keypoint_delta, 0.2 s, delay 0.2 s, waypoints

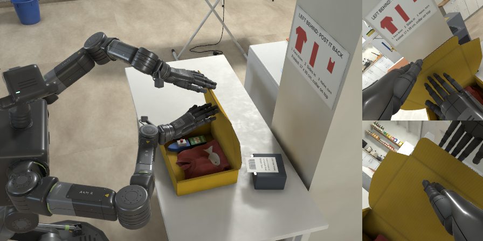R 67 1007 1104, 62 71 35, 61 -71 35, 29, tips 56 104 74, 27 144 97, 4 152 103, -18 145 98, -40 123 85. L 25 874 1113, 19 98 5, -95 20 -25, 29, tips 56 -104 74, 27 -143 97, 4 -153 103, -18 -140 102, -39 -124 84. Base. Camera 1187, 0 66 75, 100 0 0

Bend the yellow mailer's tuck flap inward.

R510500503501499501496506498t500500500i500500500m500502496r500500500l500500500 L509510502490499498482506495t500500500i500507507m500500499r500496496l499500500 B500500500
